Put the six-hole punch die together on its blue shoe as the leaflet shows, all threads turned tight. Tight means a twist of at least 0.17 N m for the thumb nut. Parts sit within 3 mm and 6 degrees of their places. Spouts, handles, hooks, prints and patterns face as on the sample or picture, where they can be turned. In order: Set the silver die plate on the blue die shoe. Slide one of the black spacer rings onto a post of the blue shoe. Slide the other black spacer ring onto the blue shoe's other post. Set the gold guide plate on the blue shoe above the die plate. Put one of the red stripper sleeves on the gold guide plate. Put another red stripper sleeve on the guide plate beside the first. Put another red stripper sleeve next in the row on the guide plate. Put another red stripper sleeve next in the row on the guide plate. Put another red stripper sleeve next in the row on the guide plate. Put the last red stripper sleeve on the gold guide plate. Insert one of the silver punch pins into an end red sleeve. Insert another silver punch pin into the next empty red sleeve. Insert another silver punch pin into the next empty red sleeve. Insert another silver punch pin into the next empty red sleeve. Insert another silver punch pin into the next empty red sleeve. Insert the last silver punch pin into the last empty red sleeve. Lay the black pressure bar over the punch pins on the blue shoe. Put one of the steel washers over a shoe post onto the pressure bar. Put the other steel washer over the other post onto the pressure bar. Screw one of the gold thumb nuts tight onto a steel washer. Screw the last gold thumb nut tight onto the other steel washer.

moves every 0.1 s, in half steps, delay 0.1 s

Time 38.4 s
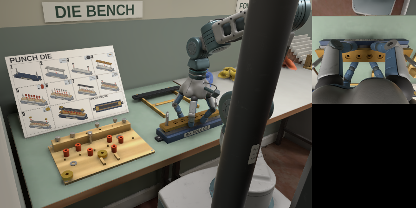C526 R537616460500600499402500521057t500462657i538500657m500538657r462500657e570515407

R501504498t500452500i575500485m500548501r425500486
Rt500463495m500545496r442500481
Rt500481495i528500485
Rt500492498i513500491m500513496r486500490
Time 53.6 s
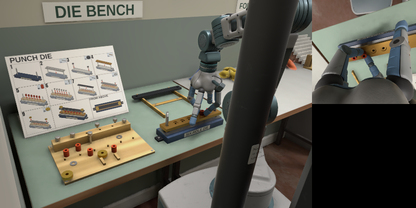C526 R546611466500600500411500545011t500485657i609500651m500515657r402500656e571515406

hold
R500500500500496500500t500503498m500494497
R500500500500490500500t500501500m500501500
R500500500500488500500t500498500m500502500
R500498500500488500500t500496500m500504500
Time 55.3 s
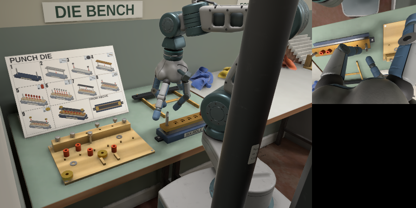C526 R511596445501600501407500538023t500479658i623500638m500521657r377500639e568518402

R384520428
R386528428
R389540432
R397550437
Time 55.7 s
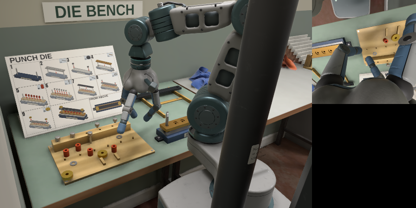C526 R487600430501600501407501538023t500479658i624500638m500521657r376500638e553516406

R425562453
R455568473
R481566489
R495558496
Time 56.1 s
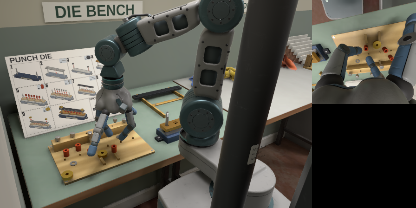C526 R471611420501600500407501538023t500479658i624500638m500521657r376500638e534515407

R500538500
R501518503
R502506501
hold
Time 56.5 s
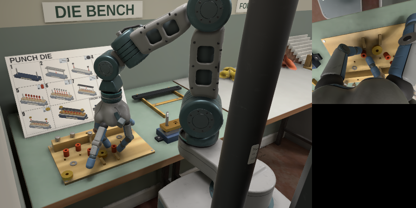C526 R470620419500600500407500538023t500479658i624500638m500521657r376500638e529515408

R500500500
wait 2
Rt500506500m500495500
hold
Rt500506500m500495500
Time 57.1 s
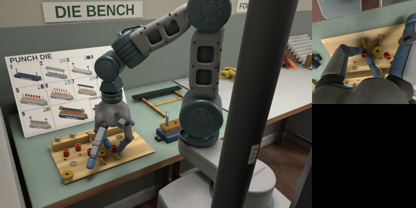C526 R471620419500600500407500538017t500482658i624500638m500518657r376500638e529515408

Rt500502500m500499500
Rt500504497i499500501m500495497r501500501
Rt500506496i496500504m500490495r504500503
Rt500508495i493500506m500487493r507500506
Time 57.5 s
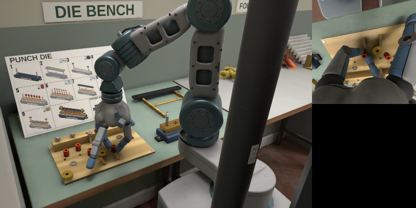C526 R471620419500600500407500538013t500485657i623500639m500517657r377500639e530515408

Rt500507497r507500506
R500496500i493500505r507500505
R500486500i493500505r507500505
R503466503i493500505r507500505
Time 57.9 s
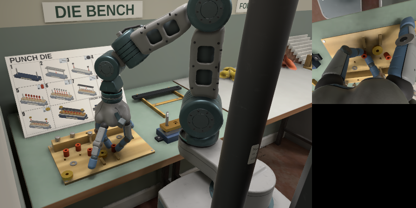C526 R470620419500600500407500538012t500486657i615500645m500516657r385500646e530515408

R511442506i493500505r507500505
R531428520t500507496i493500505r507500505e563502504
R561426537500502500500i493500504r507500504
R588434556498504499500i494500504r504500502
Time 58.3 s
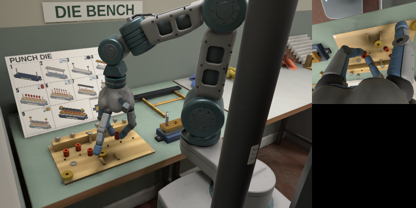C526 R475607422500600500407499538012t500486657i607500651m500516657r393500652e538515408

R604444564499504497500
R613458569501504498500t500507497i497500502r503500502
R617468571501504498500i500500499r504500502
R619476571499504497500
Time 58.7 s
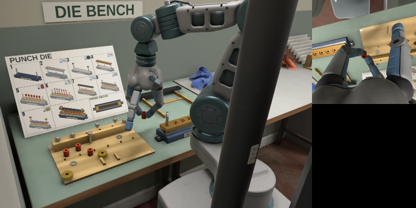C526 R496596435499600500409499540012t500486657i602500654m500516657r398500654e559517406

R618484573499504497500i500500499r501500500
R618496573501504498500i496500502r502500500
R618508573501506498500
R611526568
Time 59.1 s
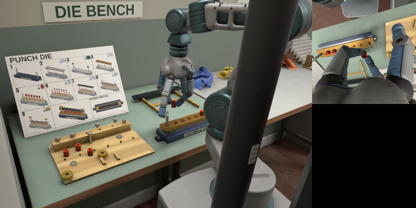C526 R521594450499600500410500543012t500486657i600500654m500516657r401500655e571519400

R599544562501504498500
R573556546
R542558526
R517546511
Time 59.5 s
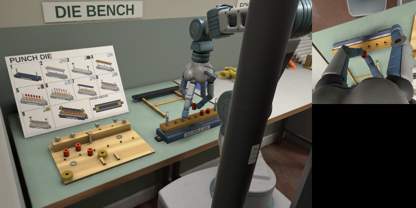C526 R539603461500600499411500545012t500486657i598500656m500516657r402500655e572517401

R507528505
R502512501
hold
hold
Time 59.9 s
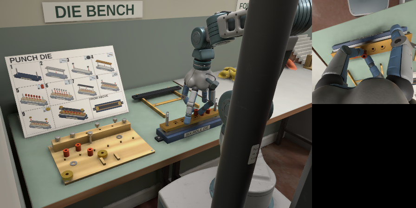C526 R540608462500600499411500545012t500486657i598500656m500516657r402500655e571516403

hold
R502504501
R502510501
R503512499
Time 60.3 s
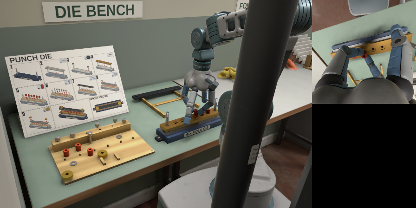C526 R540609462500600500411500545012t500486657i598500656m500516657r402500655e571516403

R501512498
R500508500
R499506502
hold
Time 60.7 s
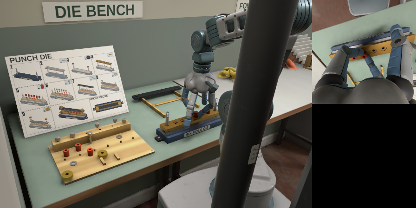C526 R540611462500600500411500545012t500486657i598500656m500516657r402500655e571516404

hold
hold
R498500499
R498496499
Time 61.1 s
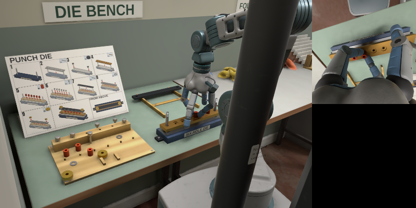C526 R540611462500600500411500545012t500486657i598500656m500516657r402500655e570516404

R498498499
R498502499
hold
R500504500
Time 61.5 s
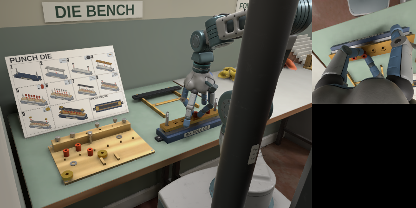C526 R540611462500600500411500545012t500486657i598500656m500516657r402500655e570516404

hold
hold
hold
R500500500500506500500t500503498m500494497
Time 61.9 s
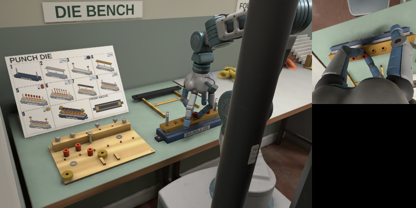C526 R540611462500600500411500545012t500486657i598500656m500516657r402500655e570516404

R500500500500512500500t500501500m500499500
R500500500500514500500t500498500m500502500
R500500500500512500500t500497500m500504500
R500492500
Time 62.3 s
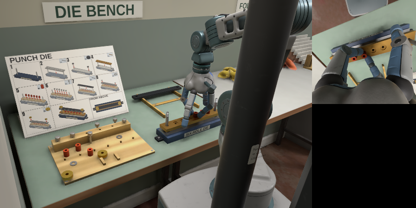C526 R540611462500600500414500552015t500484657i598500656m500518657r402500655e570516404

R498480499t500497500i502500499m500502500r498500499
R491460495i513500492r486500493
R477446487500502500500t500498500i515500491r482500490
R448444473500504500500i515500491r485500491
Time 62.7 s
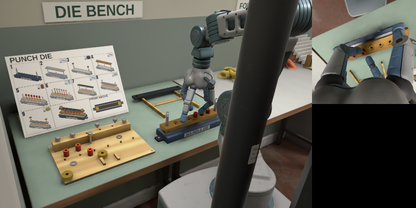C526 R539605461500600500415500553021t500480657i605500652m500520657r394500652e571516402

R420452456500504500500i512500492r488500491
R398468446500504500500i511500491r491500493
R390482439498506499500r493500494
R387494437498506499500
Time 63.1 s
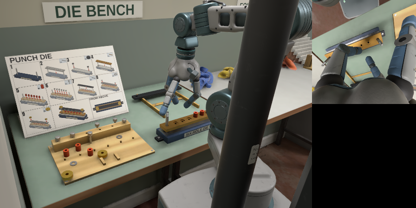C526 R521596452500600501417500556022t500480657i620500641m500520657r379500641e570518399

R385502436499506502500i502500498
R385510436499506502500e445490527
R385514436499506502500i501500499r499500499
R387520437499506502500
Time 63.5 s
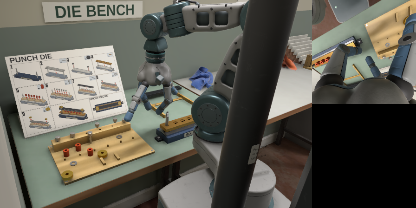C526 R498597439501600500420500560022t500480657i623500638m500520657r377500639e561517404

R387524437499506502500
R387528437499506502500
R388534440499506502500
R392540441499506502500
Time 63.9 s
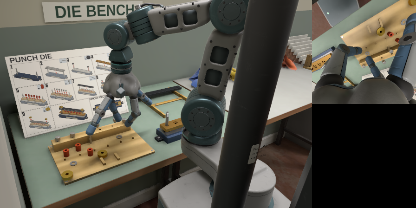C526 R474602425501600501423500564022t500480657i624500638m500520657r376500638e543515407

R398546446499506502500
R420552458
R445554471499502502500
R473552488
